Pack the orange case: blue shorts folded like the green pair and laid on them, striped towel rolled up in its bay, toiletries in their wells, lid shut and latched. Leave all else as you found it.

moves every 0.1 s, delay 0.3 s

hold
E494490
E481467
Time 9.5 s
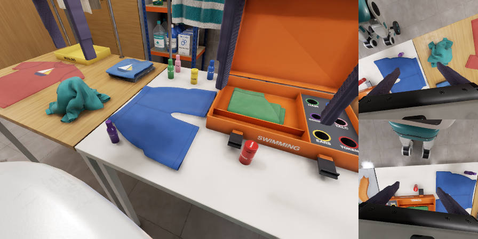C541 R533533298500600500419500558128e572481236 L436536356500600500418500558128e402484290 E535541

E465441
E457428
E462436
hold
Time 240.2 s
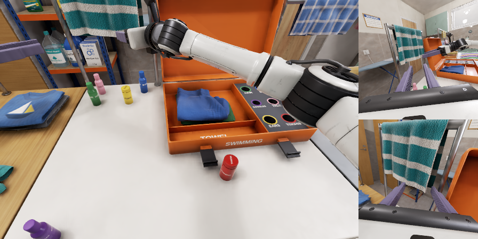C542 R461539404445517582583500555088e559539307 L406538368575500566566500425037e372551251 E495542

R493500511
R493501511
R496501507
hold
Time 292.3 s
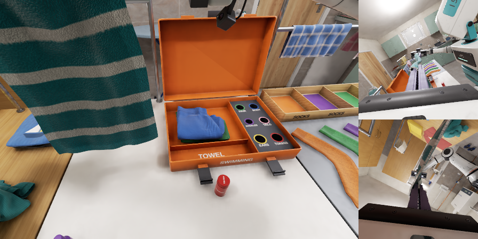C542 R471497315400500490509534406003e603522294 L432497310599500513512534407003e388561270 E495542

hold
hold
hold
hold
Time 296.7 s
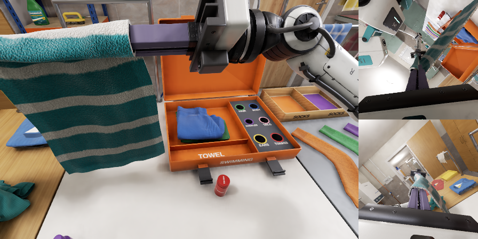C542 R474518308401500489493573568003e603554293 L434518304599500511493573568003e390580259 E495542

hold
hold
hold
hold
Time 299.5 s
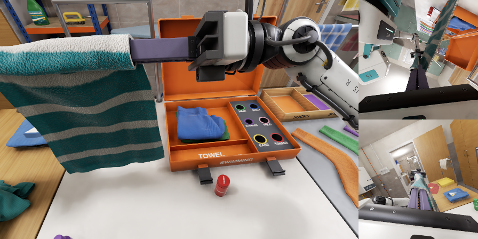C542 R474521306401501489491549587003e603558292 L434521302599500511490549587003e390582256 E495542

R499507496518500502500 L499507496519500502500e498504491
R499507496518500502500 L499507496518500502500e500505493
R499507495518500502500 L499507496518500502500e499505493
R499507495518500502500 L499507496518500502500e498504492
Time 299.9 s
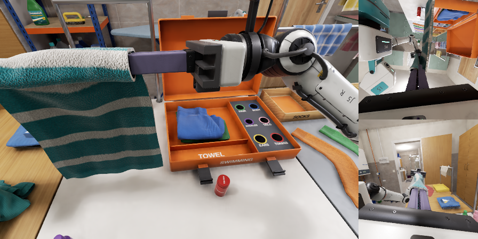C542 R474524304401501488489522597003e602562291 L434524300599500511489522597003e390584254 E495542

R499507496518500502500 L499507495518500502500e502505496
R500507496518500502500 L499507495518500502500e504505497
R500507496518500502500 L499507496518500502500e500504493
R499507496519500502500 L499507496518500502500e501504494
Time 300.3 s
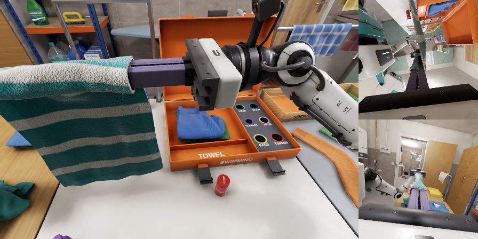C542 R473527303401501489489497599003e601566290 L433527298599500511489497599003e390586250 E495542

R499507496518500502500 L499507496518500503500e501504494
R500507496518500502500 L500507496518500503500e499503492
R500507496518500502500 L500507496518500502500e501505494
R500507496517500502500 L499507496518500502500e502505494
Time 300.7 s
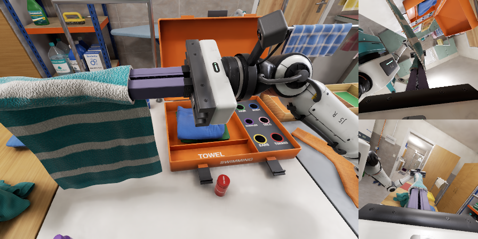C542 R473530301401501489490466593003e600570289 L433530296599500511489466593003e391589248 E495542

R500507496517500502500 L499507496517500502500e501504493
R500506495518500502500 L500507495517500502500e503505495
R499506495518500502500 L500507495518500502500e502505495
R499507495517500502500 L499507495518500502500e499503492
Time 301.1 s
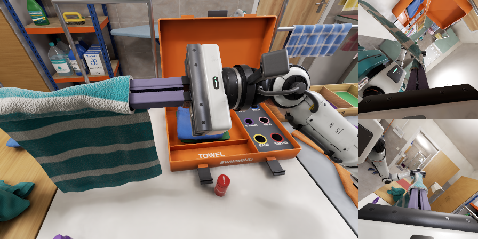C542 R473533299401500489491444582003e600574287 L433533294599500512490444582003e391591245 E495542

R500507495517500502500 L499506495518501502500e498501490
R500507496518500502500 L500507496517500502500e499502490
R500508496518500502500 L500508496517500502500e503504495
R500508496518500502500 L499508496518500502500e503504496
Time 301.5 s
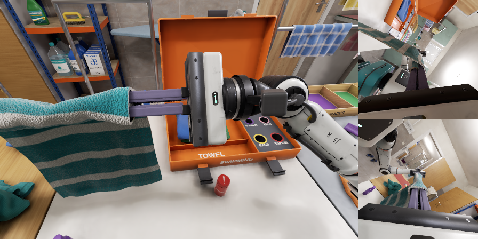C542 R472536297401500489493422562003e599577284 L432536292599500512493422562003e392593241 E495542

R500507497518500502500 L499507497518500502500e500503493
R500508497517500501500 L500508497517500502500e499502490
R500508498517500501500 L500508498518500503500e499502490
R500509499518500502500 L500509498518500502500e499502491
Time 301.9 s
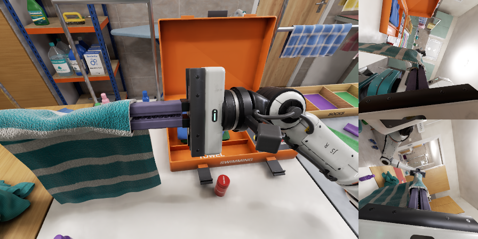C542 R472540295401500490496408538003e599581282 L432540290599500511495408538003e392595238 E495542

R500510500517500502500 L500510500516500502500e500502491
R499511503511500501500 L499511503511500501500e502502496
R499512507505500500500 L499512507505500501500
R499514513502500500500 L498513513503500501500
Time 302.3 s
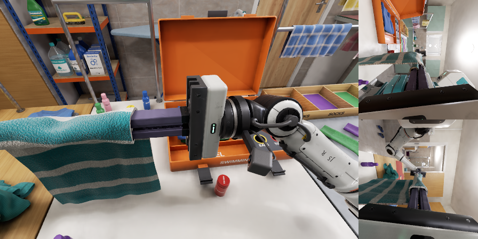C542 R472544294401500489499401512003e599584279 L432544289599500511499401512003e392595234 E495542

R498514518502500500500 L498514518e497497503
R498515521502500500500 L498515521502500500500e493494500
R498515522503500500500 L497515523503499500500e497496505
R498515523503500501500 L497515523503499501500
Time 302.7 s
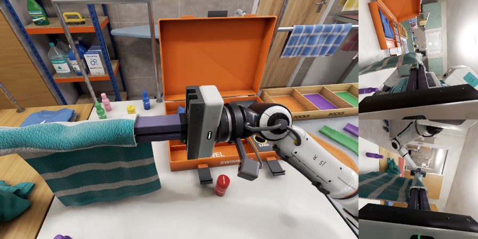C542 R472549297401500489500400501003e597588277 L432549292599500511500400501003e393597234 E495542

R497515522502500500500 L498516521
R498516519 L498516519501499501500
R498516517501501498500 L498515518501499502500
R498516517501501497500 L498515517500500503500
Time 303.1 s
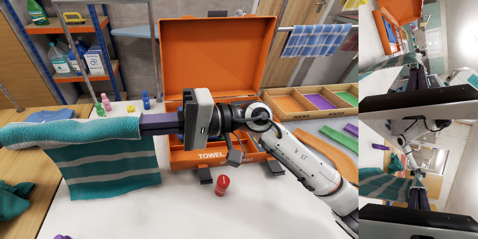C542 R471556307401500489501400497003e593591277 L431556302599500511500400497003e392595237 E495542

R498516517 L498516517500500503500
R498516517500500498500 L498516517500499503500
R498516517501500497500 L498516516
R498516516501500497500 L498516516500500502500
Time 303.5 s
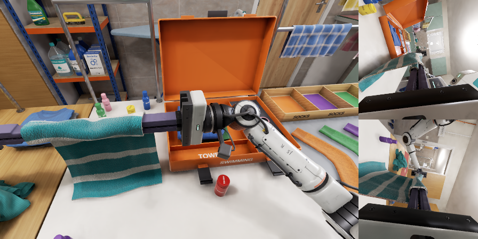C542 R470563315401502489498400496003e589592278 L430563310599502511503400497003e393594242 E495542

R498517516500500497500 L498517517500500503500
R498517516 L499517517500499503500
R498515515501501498500 L499515515500499503500
R499509509501501498500 L499509509500500502500
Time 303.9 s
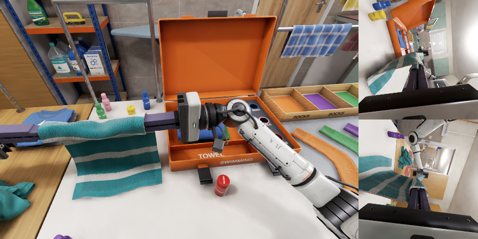C542 R469570322401505489495400495003e586592280 L429570318599505511505400497003e394592247 E495542

R500503503
hold
hold
hold
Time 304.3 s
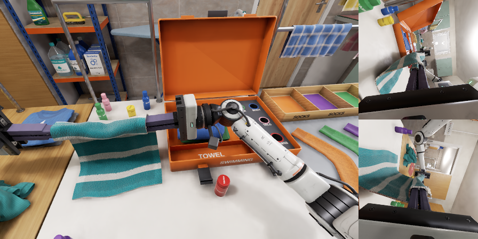C542 R468576328401508489492400495003e583591281 L428576324599508511509400497003e394590252 E495542

hold
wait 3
R499508508500500496500 L499508507499500504500
R498515515499500492500 L499516515498499508500
R498518517499500490500 L498518518497499509500
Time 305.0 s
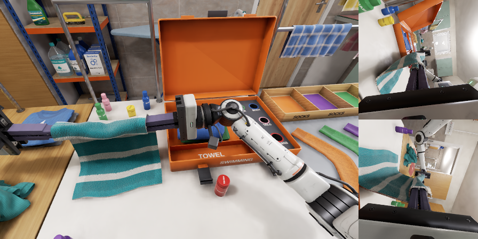C542 R468577328401508489492400495003e583591281 L428576324599509511509400497003e394590252 E495542

R498518516499501490500 L498518516497499509500
R498517515499501490500 L498517515497499510500
R498516515499501490500 L499516515497499510500
R498515514499501490500 L499515515497499509500
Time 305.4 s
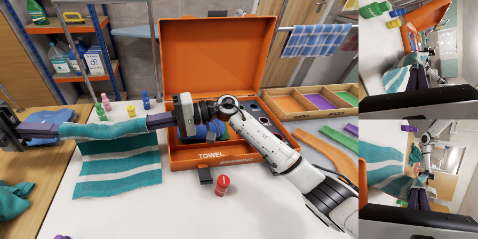C542 R468581332402515489485401496003e581588285 L428581328598516511516401500003e394587256 E495542

R498515513499501491500 L499515514497499509500
R499514513499501492500 L499515513497499508500
R499514512499501492500 L499514512497498507500
R498513512498502492500 L499513512497498507500
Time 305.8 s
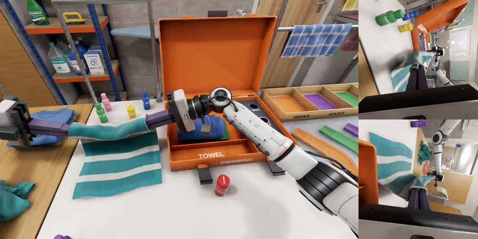C542 R466589340406531489469405498003e578583291 L427589335594531510531405505003e394582261 E495542

R498512512498502493500 L499512512497498507500
R498512511499501493500 L499512511497498507500
R498512510499501492500 L499512510497499507500
R498512509499502492500 L500511510496499507500
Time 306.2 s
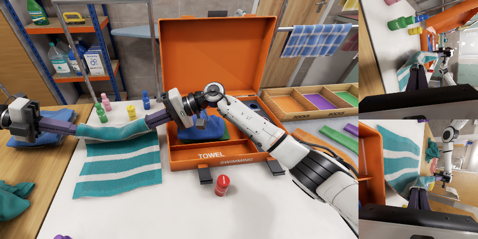C542 R466595345409541490459409501003e574578295 L427595340591541510540409510003e395579265 E495542

R498511509498502493500 L500511510496498507500
R498510509498501493500 L500510509497498507500
R499509508499501493500 L499509508498499506500
R499505504500501495500 L499506504498499504500
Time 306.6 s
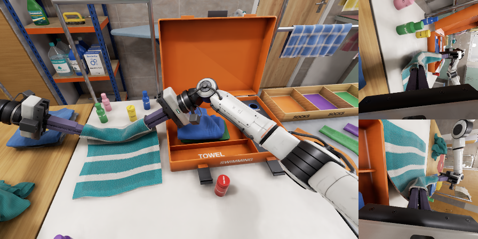C542 R465601350415551491448415504003e569574298 L427601346585551509550415516003e396575270 E495542

R500502502500501498500
L500500500
R500500500
L500500500500500500510
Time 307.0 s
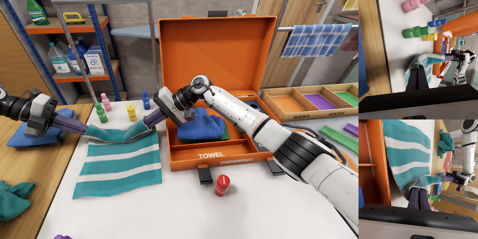C542 R464604353419559491441420506003e564570300 L427604349581558509556420520003e397573273 E495542

L500499500500500500505
L500500500500500500510
hold
L500500500
hold
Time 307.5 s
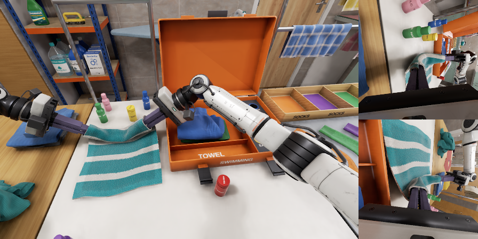C542 R464604353420559491441420507003e564570300 L427604349581559509556420520003e397573272 E495542

hold
L498500500
L496500500
L494500499e495495499
L492500498e493494498
L494500499e495496498
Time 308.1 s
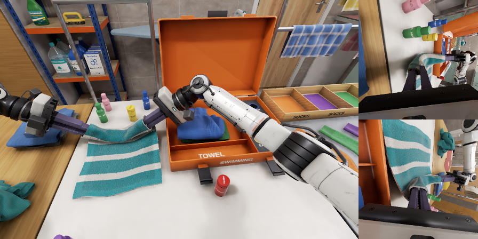C542 R464604353419559491441420507003e564570300 L426604349581559509556420520013e397573273 E495542

hold
hold
hold
L496500499499498500500
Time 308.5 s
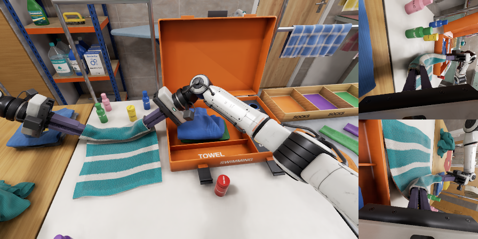C542 R464604353419559491441420507003e564570300 L424605348581558509556420520013e395571272 E495542

L492500499497496500500
L490500499497496500500
L491500500497496500500
R501500500 L491500500496496500500
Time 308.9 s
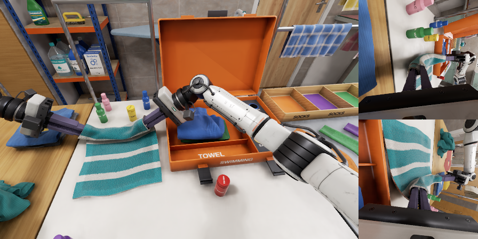C542 R464604353419559491441420507003e564570300 L423604348581558510556420522013e395571272 E495542

L490500499496496500500
L490500499497496500500
L490501499497496500500
L490500499496495500500
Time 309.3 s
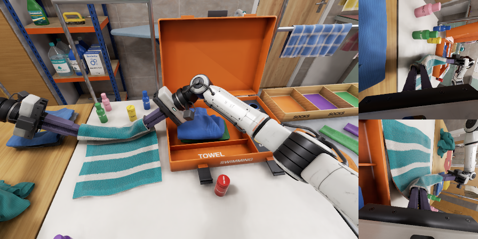C542 R464604353419559491441420507003e564570300 L418604348580559512554421531013e394570271 E495542

L490499499496493499500
L490499499495492499500
L490499499495493500500
L490498499495493500500
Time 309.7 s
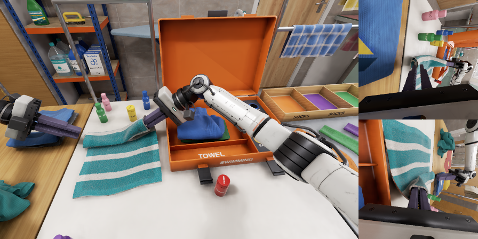C542 R464604353420559491441420507003e564570300 L414604348579560514551423537013e392569270 E495542

L489498498495492499500
L488497498495492499500
L489497498496493500500
L494498499497496500500
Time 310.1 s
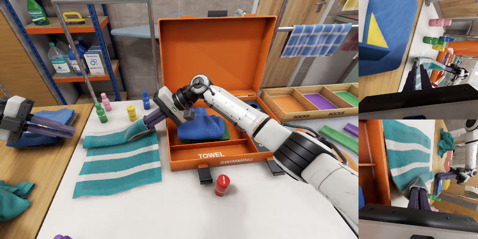C542 R464604353419559491441420507003e564570300 L409604347578560519545426550013e390570267 E495542

hold
L500500500
hold
hold
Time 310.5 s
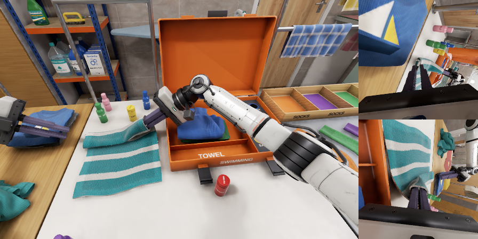C542 R464604353420559491441420507003e565570300 L405603346576561523540429558013e387570264 E495542

hold
L500496499502500506505
L500492498504499512511
L501490498505498513500
L502491499504498513506
L503493499504498513500
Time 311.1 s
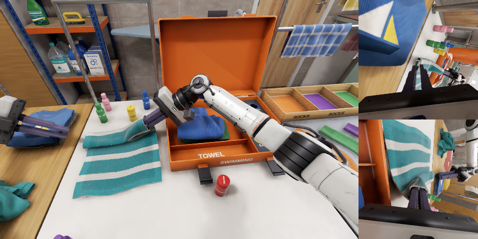C542 R464604353420559491441420507003e565570300 L406603346575562523541429558013e387571263 E495542

L505494499504499513505
L505495499504499513500
L505495500505498513508
L506497500504498513500
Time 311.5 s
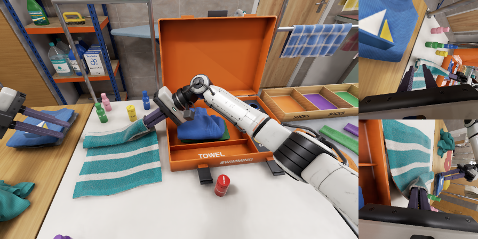C542 R464604353419559491441420507003e564570300 L406599346560574529554435554030e383573256 E495542

L507498500504499513507
L509498501504499513500
L511499501504498513508
L512498502504498513500
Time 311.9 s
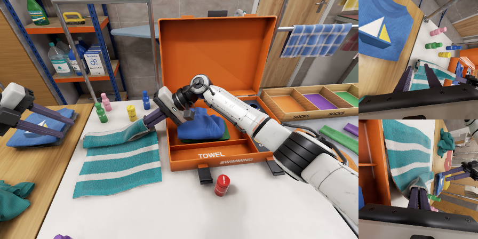C542 R464604353419559491441420507003e564570300 L408596345543583536565444552043e381573253 E495542

L513498502504499513507
L513499502504499513500
L513500502505499513508
L513500502507501512500
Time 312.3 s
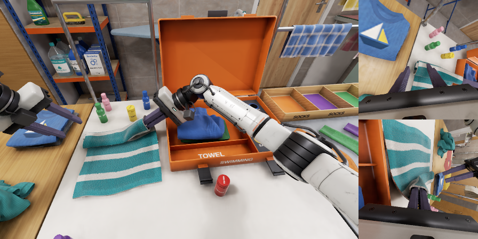C542 R464604353420559491441420507003e564570300 L413596346521588543575457550058e381572254 E495542

L515501503508503510507
L516503504509505510500
L516504504510505510508
L516505504510505510500
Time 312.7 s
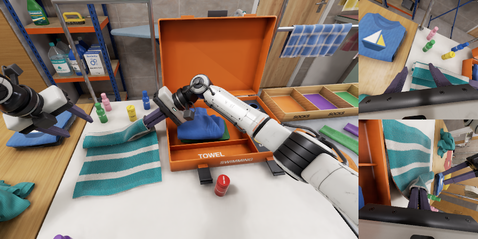C542 R464604353420559491441420507003e564570300 L419595347503586550582469548073e383573256 E495542

L516506503509505510507
L514506503509505510500
L513505504510505510500
L512506504510505509500
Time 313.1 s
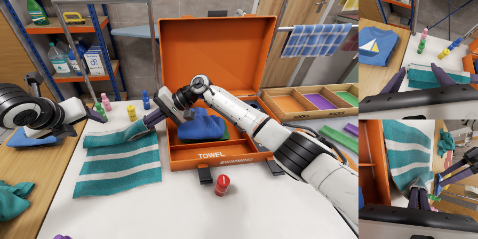C542 R464604353420559491441420507003e564570300 L426597349494578563590477537088e385576256 E495542

L511506503509504509504
L510507503508504509500
L509508503508504509500
L508508503509504509500
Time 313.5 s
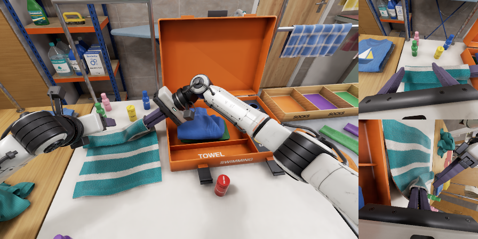C542 R464604353420559491441420507003e564570300 L432599350489568573595485529095e386580254 E495542

L506508503508504508500
L503508502505503505500
L501509501
L501509501
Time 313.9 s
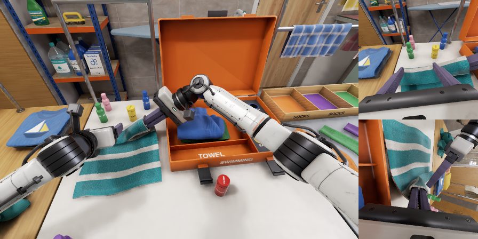C542 R464604353420559491441420507003e564570300 L436603351485556581598496521099e388583252 E495542

L501509500
L500508500
L500507501
L500504501
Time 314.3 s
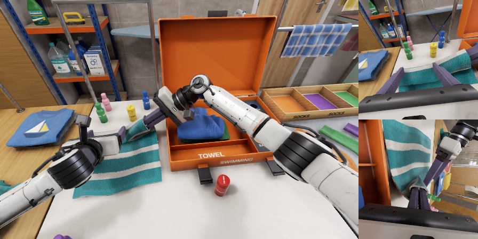C542 R464604353420559491441420507003e565570300 L437606352484549585598501518099e389585251 E495542

hold
L499501500
hold
hold
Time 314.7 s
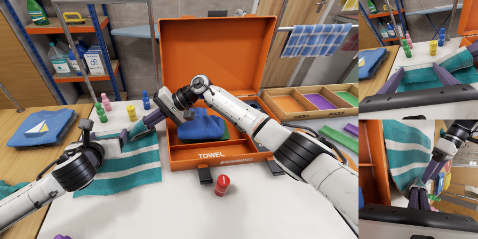C542 R464604353420559491441420507003e564570300 L438609353485550585598500518099e389586250 E495542

hold
Le498496503
Le493485509
L501500500e489477513
Le490475514
L500501500e491475514
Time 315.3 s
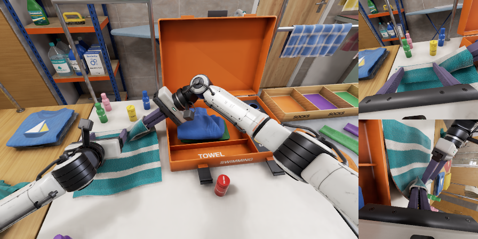C542 R464604353420559491441420507003e564570300 L438609353485550585598500518099e388585250 E495542

Le492474513
Le494475513
Le496475513
Le497476513
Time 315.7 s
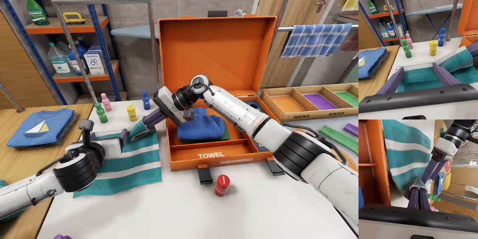C542 R464604353420559491441420507003e564570300 L438610353484549586598500518099e384574256 E495542

Le498475513
Le500475513
Le501475512
hold
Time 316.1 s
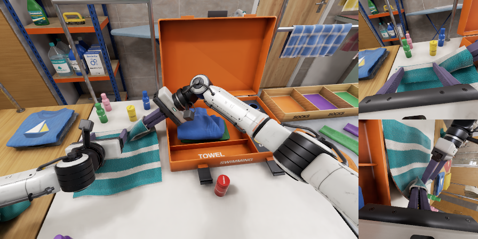C542 R464604353420559491441420507003e564570300 L438610353484549586598500518099e382563262 E495542

Le501493504
hold
hold
hold
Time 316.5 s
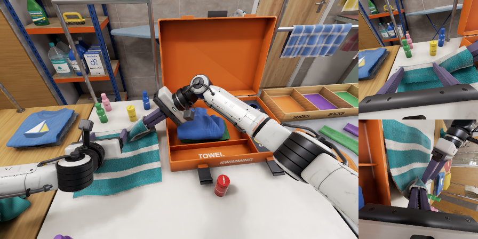C542 R464605353420559491441420507003e564570300 L437610353484549586598500518099e382555266 E495542

R500500500500500500510 L500501500
hold
L500502500
hold
R502500500500500499500
R504500501500500498500
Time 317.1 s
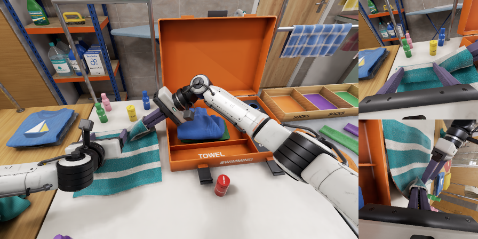C542 R464604353419559491441420507003e564570300 L438610353484550585598500518099e382553267 E495542

R507499501
R509499501500500499500
R510500501500500498500
R511500501500500498500
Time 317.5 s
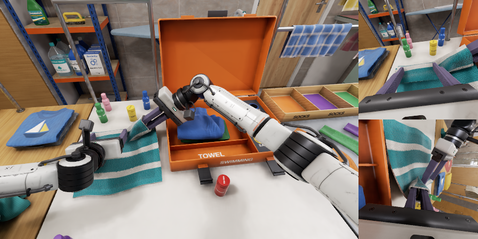C542 R465605354420560491440421506012e565570300 L438610353484549586598500518099e382554267 E495542

R511500501500500498500
R512499502500500498500
R511499502501500497500
R511499501501500496500
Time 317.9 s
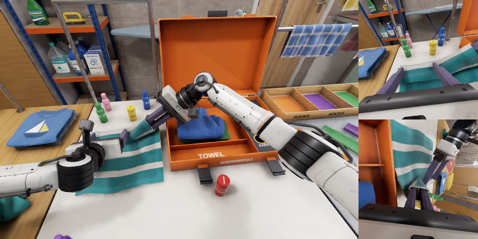C542 R469605354422562492438422507013e568569300 L438610352485550586598500518099e382554267 E495542

R511499501500500495500
R511498502500500495500
R511497502501500495500
R512496501501500494500
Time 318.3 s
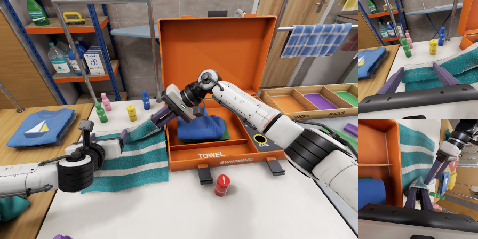C542 R474604354425565492434425506013e570568301 L438610352484550585598500518099e382554267 E495542

R512496501500500494500
R511496501500500495500
R508498501
hold
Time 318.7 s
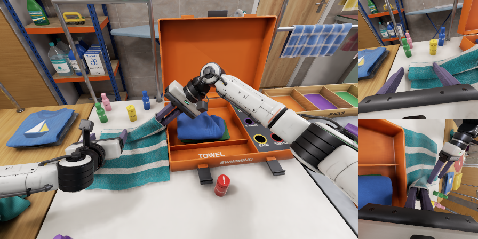C542 R479603355430571493428430505013e572565302 L438610352484550585598500518099e382554267 E495542

hold
hold
L500501500
L500503500
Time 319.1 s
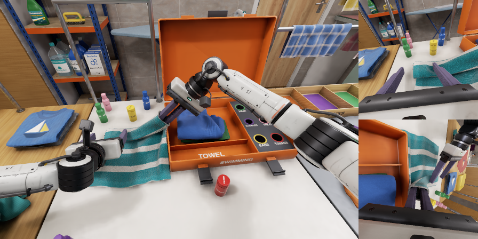C542 R482602355433574493426433505012e573563302 L438610352484550585598500518099e382554267 E495542

L500504500
L500503500
L500502500
hold
hold
